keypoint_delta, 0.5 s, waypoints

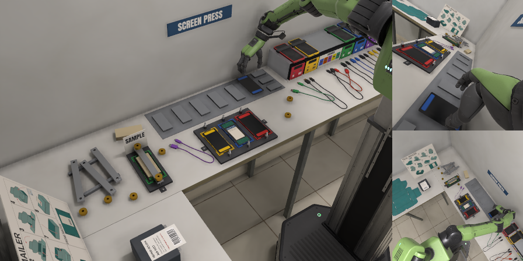R 240 1025 1439, 2 100 -7, -86 -1 -51, 73, tips 15 3 125, 24 90 126, 6 91 125, -10 40 66. Base. Camera 1128, 0 70 71, 100 1 0

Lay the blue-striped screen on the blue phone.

R500568501501501501500501502t500500500i500500500m500500500r500500500 B500500500
